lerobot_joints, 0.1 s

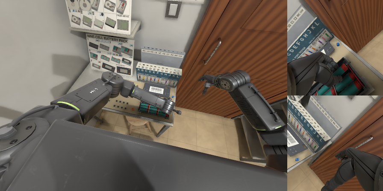R joints 28 52 -32 112 41 -71 30, 527 -264 214, 0 0 -100, 99 14 0, 81, tips 13 -10 103, 18 89 104, 3 89 105, -11 90 102, -24 88 86. L joints 62 5 -109 91 29 -76 102, 413 -77 52, -12 2 -99, -99 4 12, 14, tips 13 -25 104, 20 -51 105, 6 -51 106, -8 -35 47, -18 -35 43. Torso joints 841. Base. Head 12 60. Camera 119 12 695, 49 11 -87, 21 -98 0
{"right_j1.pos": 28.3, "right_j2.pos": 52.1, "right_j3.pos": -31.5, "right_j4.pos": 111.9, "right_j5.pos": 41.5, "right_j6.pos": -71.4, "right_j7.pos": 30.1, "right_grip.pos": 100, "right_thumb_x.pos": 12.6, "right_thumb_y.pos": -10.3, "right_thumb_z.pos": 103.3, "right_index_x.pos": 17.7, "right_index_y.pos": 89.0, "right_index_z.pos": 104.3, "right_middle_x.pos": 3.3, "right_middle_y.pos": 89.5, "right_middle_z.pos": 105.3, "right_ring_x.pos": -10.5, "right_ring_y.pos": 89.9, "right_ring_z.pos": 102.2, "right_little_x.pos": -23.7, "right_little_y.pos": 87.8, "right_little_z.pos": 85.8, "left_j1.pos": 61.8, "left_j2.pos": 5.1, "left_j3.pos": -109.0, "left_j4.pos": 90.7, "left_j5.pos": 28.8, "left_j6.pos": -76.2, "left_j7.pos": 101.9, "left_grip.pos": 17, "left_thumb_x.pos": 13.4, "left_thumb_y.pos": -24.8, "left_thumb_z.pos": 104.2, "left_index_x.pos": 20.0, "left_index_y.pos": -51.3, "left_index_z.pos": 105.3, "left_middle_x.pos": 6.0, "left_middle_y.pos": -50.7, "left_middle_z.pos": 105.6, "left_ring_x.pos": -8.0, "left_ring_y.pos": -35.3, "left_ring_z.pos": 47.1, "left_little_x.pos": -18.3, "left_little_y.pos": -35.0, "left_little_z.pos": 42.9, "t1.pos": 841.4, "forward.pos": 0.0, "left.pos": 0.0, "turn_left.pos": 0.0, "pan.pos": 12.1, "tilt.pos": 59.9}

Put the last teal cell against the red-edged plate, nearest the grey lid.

{"right_j1.pos": 28.3, "right_j2.pos": 52.0, "right_j3.pos": -31.5, "right_j4.pos": 111.9, "right_j5.pos": 41.5, "right_j6.pos": -71.4, "right_j7.pos": 30.1, "right_grip.pos": 100, "right_thumb_x.pos": 12.5, "right_thumb_y.pos": -10.3, "right_thumb_z.pos": 103.3, "right_index_x.pos": 17.8, "right_index_y.pos": 89.0, "right_index_z.pos": 104.3, "right_middle_x.pos": 3.3, "right_middle_y.pos": 89.5, "right_middle_z.pos": 105.3, "right_ring_x.pos": -10.6, "right_ring_y.pos": 89.9, "right_ring_z.pos": 102.2, "right_little_x.pos": -23.7, "right_little_y.pos": 87.8, "right_little_z.pos": 85.8, "left_j1.pos": 61.2, "left_j2.pos": 4.1, "left_j3.pos": -109.6, "left_j4.pos": 88.6, "left_j5.pos": 28.8, "left_j6.pos": -75.7, "left_j7.pos": 100.8, "left_grip.pos": 0, "left_thumb_x.pos": 14.1, "left_thumb_y.pos": -36.9, "left_thumb_z.pos": 100.4, "left_index_x.pos": 19.1, "left_index_y.pos": -45.9, "left_index_z.pos": 104.0, "left_middle_x.pos": 4.9, "left_middle_y.pos": -43.5, "left_middle_z.pos": 102.7, "left_ring_x.pos": -8.1, "left_ring_y.pos": -34.5, "left_ring_z.pos": 47.7, "left_little_x.pos": -18.1, "left_little_y.pos": -35.1, "left_little_z.pos": 42.8, "t1.pos": 841.4, "forward.pos": 0.0, "left.pos": 0.0, "turn_left.pos": 0.0, "pan.pos": 12.0, "tilt.pos": 59.9}
